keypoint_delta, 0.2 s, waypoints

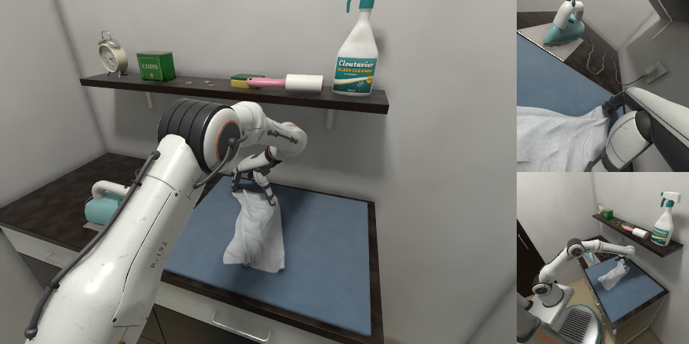R -21 559 780, 4 99 9, -83 -2 56, 136, tips 21 -17 175, 34 149 177, 9 148 178, -14 57 94, -30 56 85. Camera 578, 0 51 86, 100 0 0

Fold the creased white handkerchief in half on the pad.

R500491499494500503501498498t501505501i500499500m499500500r500500500l500500500
